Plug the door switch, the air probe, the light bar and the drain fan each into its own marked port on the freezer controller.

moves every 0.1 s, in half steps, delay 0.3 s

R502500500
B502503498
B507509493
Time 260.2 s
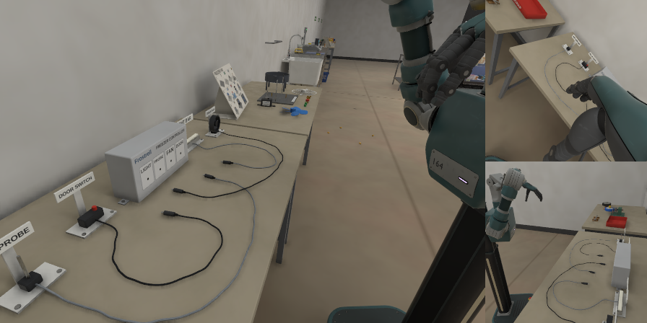C528 R586525346500600500400500494096t515488623i521606624m504606625r487607622l472604602e591477429

B514519485
R500502492 B521528477
B528537470
B533543465
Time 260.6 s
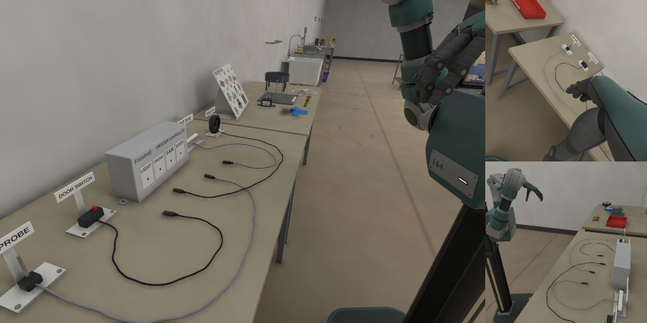C528 R584525346500600499400500495096t515488623i521606624m504606625r487607622l472604602e590477428

B537548460
B540551457
B542553456
B542553456
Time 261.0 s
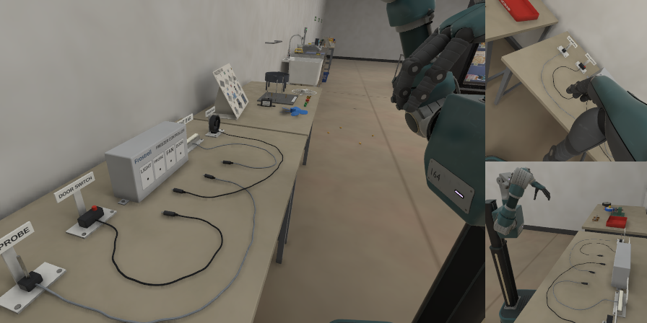C528 R569525334500600500400500504096t515488623i521606624m504606625r487607622l472604602e584477417

B541552457
B538549459
B534544463
B529538468
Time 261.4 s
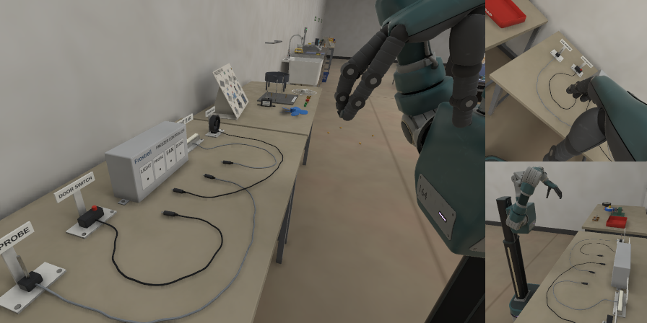C528 R545525322500600500402500517096t515488623i521606624m504606625r487607622l472604602e571477403

B523531474
B517523481
B510513489
hold
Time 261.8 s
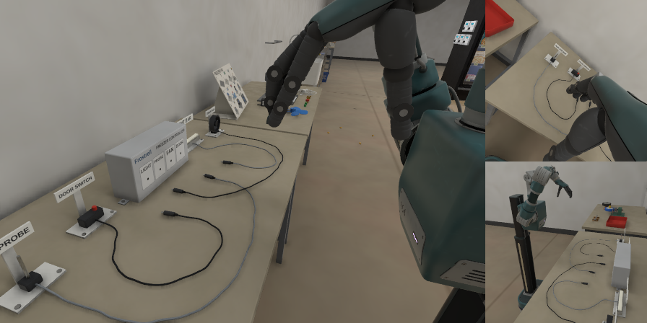C528 R525525315500600500404500528096t515488623i521606624m504606625r487607622l472604602e559477392

hold
hold
hold
hold
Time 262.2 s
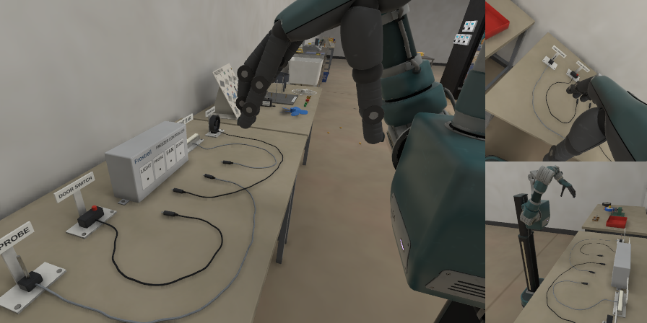C528 R520525313500600500405500530096t515488623i521606624m504606625r487607622l472604602e555477388

hold
hold
hold
hold
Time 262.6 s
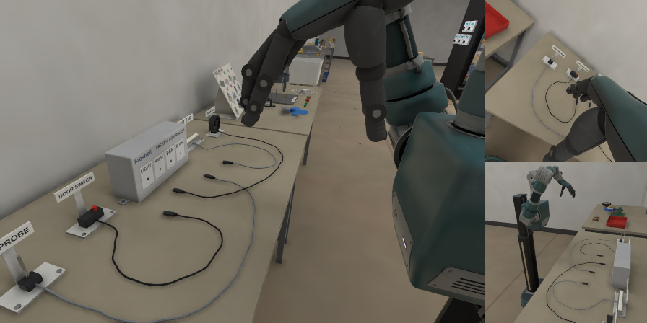C528 R520525314500600500405500530096t515488623i521606624m504606625r487607622l472604602e555477389

Rm500497500
Ri498500500m500480498r500487501l500497502
Ri496500500m501453483r500460494l502476507
Ri495500500m502444459r502439468l506444494
Rm502460454r503449451l507439465
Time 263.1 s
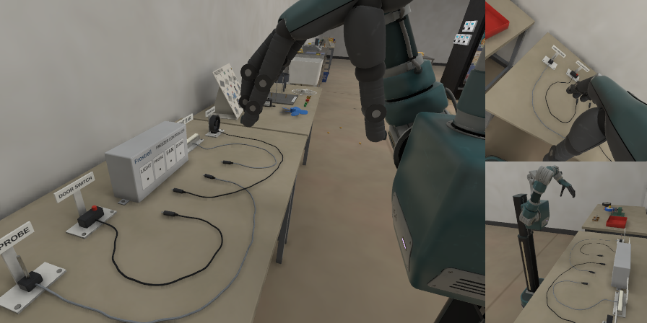C528 R520525314500600500405500530096t515488623i521606624m504606625r487607622l472604602e555477388

Ri498500500m501484467r502475453l504462454
Rm501497486r501495474l501490464
Rr500500490l500500488
Rt500501500i500499500l501501495
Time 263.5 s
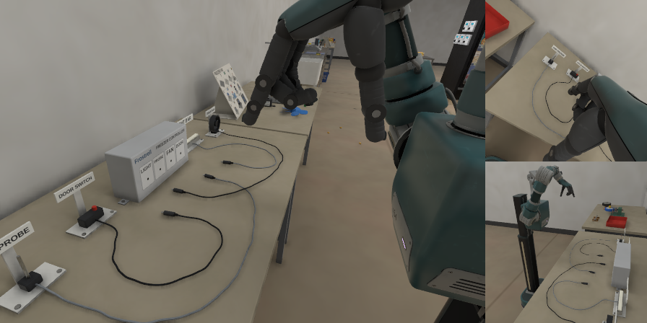C528 R520525314500600500405500530073t515488623i516605624m505546589r489545593l477549597e555477388

R496508508500506500500t500506501i500493501
R487520519500512503500t500512501i500489501
R475534537500522503500t500514501i499486498
R467546550498530504500t500513496i500486492
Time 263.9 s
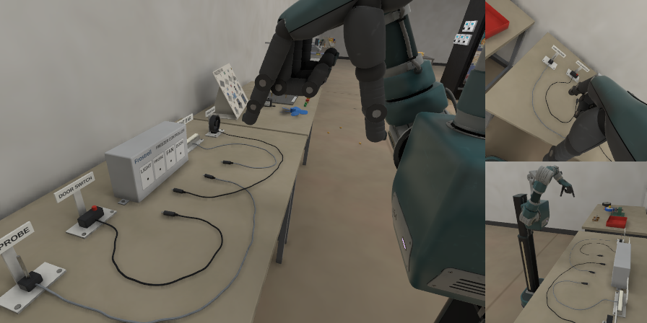C528 R520525314500600500405500530072t515488623i516605624m506544575r490540567l478538562e555477388

R461554559498536504500t500512489i500486484
R459556560499536506500t500512483i501489485
R459554560499536506500t500509486i501490491
R459556560499538506500t501510492i502490497
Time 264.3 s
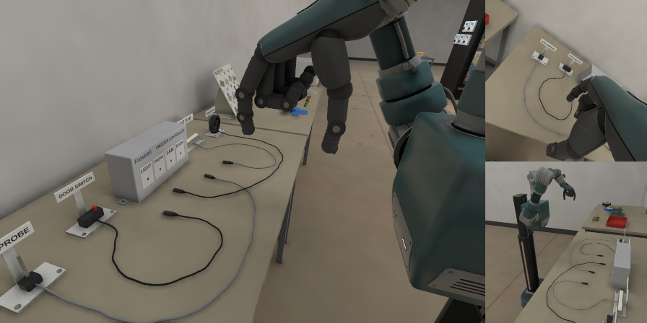C528 R515532321498600499410499544047t515503624i515588622m506544575r490540566l479539560e554478392

R459556560499538506500t501511497i501495500e488512514
R459556560498538504500t501510499i500495500e486512512
R459554560499536506500t500502500i500496500
R459556560499536506500t500499500
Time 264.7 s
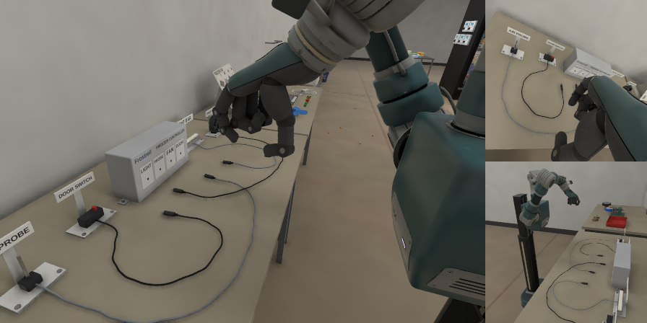C528 R506544335494600498425497567026t516517607i517573608m506544575r490540566l479539560e551481396

R459556560499538506500t500498500
R459556560498538504500t501503500
R459556560499536506500t500502499i500497499m500500499r500500499l500500499
R459556560499536506500t500500499i500499500m499500500r500501500
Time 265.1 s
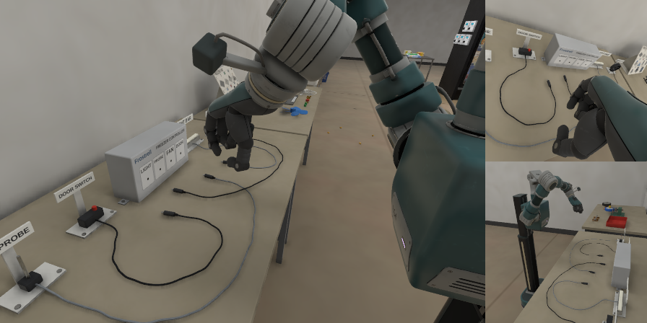C528 R497556348491600499446496584017t517524607i517567608m506543575r490540566l479539560e547485399

R459556560499538506500t500501499i500498499
R458556559498538504500t500502500i500501500
R458554559499536506500
R458554562499536506500t500501501m501500500e464554525
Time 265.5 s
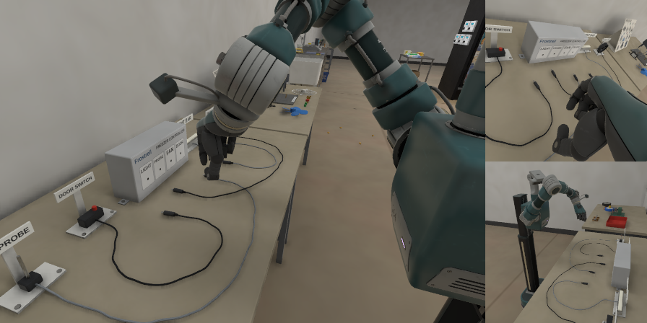C528 R488568362487599500471496596014t517525606i517565607m506543574r490540566l479539560e541490402

R459556560499536506500r500499500e464560528
R458560562498538504500e464564525
R459562556499534506500e464572525
R461568552499532506500
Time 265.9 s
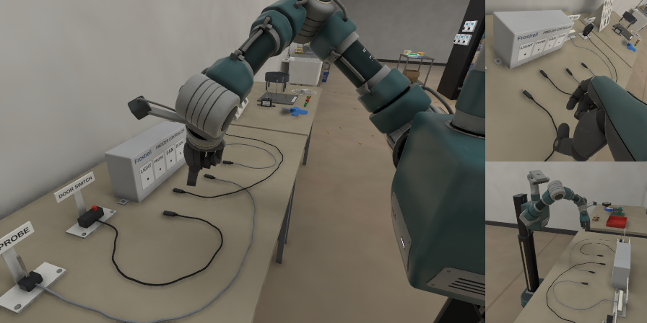C528 R479580375485599503498497600012t517527606i518566607m506543574r490541566l479539559e534499405

R462574544498526504500e468580520
R464576535498520504500e470582516
R470578526500514503500e473576507
R474576518501508502500e478574503
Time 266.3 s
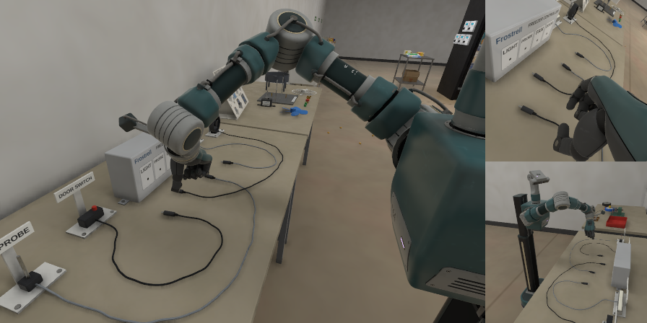C528 R470594388483598506524499597013t517527607i518566607m507543574r490540566l479539559e527514411

R481566508501504502500e481568501
R486552505e488544496
R493530500e493526497
Re496512498
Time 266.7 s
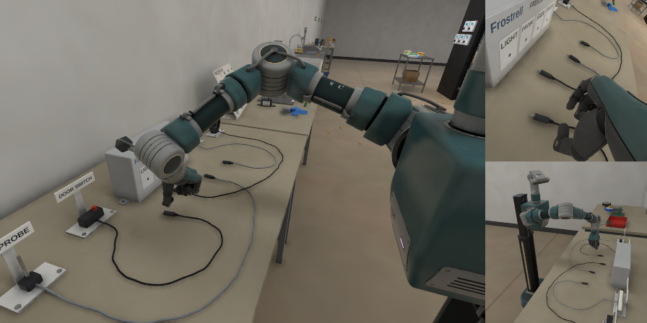C528 R463611395482598507534500594013t517527607i518566607m507543574r490540566l479539559e521530413

R502500499
R502498499
hold
hold
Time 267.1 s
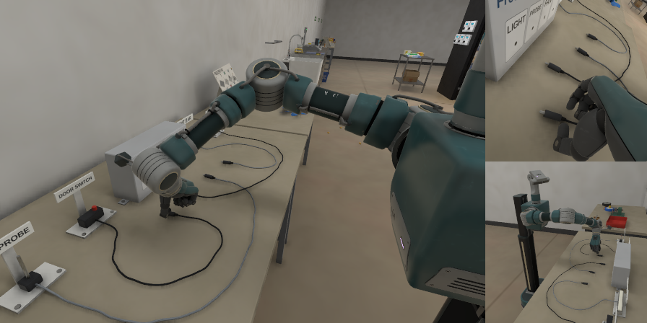C528 R461618396482598507535500594013t517527607i518566607m507543574r490540566l479539559e519537413

hold
R502496496
hold
R502498496
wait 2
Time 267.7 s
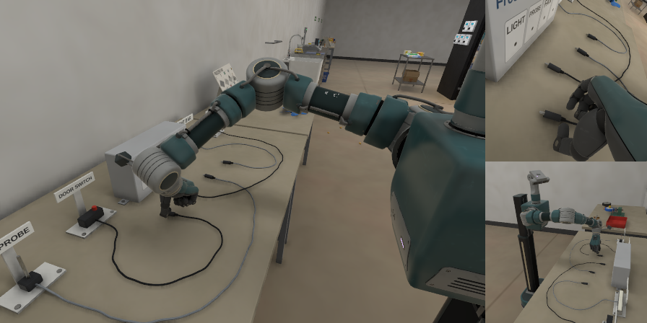C528 R461618396482598507535500594013t517527607i518566607m507543574r490540566l479539559e520536413

R502500499500498500500
R501504502500494500500
R500506503500490500500
R498508504500488500500
R497508502500486500500
